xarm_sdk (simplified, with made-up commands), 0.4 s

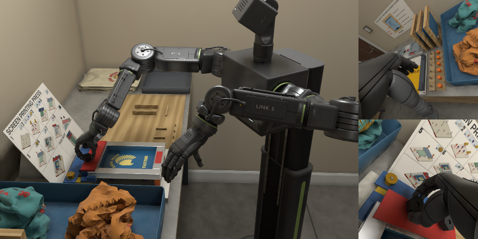R 632 -256 116, 0 1 -100, 76 -65 -1, 28, tips 11 19 104, 20 59 105, 5 61 105, -8 33 51, -18 33 46. L 502 286 360, 0 0 -100, -100 0 0, 81, tips 13 10 103, 18 -89 104, 3 -90 105, -11 -90 102, -24 -88 86. Base. Camera 873 1029 962, -38 -79 -48, -89 45 -2
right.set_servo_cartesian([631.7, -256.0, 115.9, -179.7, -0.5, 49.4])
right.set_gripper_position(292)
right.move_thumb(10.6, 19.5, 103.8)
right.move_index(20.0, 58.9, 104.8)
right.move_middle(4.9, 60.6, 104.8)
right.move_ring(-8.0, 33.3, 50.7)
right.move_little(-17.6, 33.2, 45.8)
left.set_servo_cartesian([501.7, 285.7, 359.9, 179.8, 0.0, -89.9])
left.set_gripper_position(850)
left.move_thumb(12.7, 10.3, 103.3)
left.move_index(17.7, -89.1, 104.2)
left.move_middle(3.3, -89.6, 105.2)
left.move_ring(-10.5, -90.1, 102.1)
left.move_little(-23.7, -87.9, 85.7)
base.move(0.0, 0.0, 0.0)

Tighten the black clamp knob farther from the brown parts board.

right.set_servo_cartesian([631.0, -255.7, 116.3, -179.4, 0.0, 22.4])
right.set_gripper_position(122)
right.move_thumb(17.0, 48.0, 93.7)
right.move_index(18.0, 45.5, 101.3)
right.move_middle(5.0, 47.2, 100.3)
right.move_ring(-8.0, 34.3, 48.4)
right.move_little(-17.7, 34.2, 43.4)
left.set_servo_cartesian([501.2, 285.4, 360.1, 179.9, 0.1, -89.9])
base.move(-0.2, 0.0, 0.0)
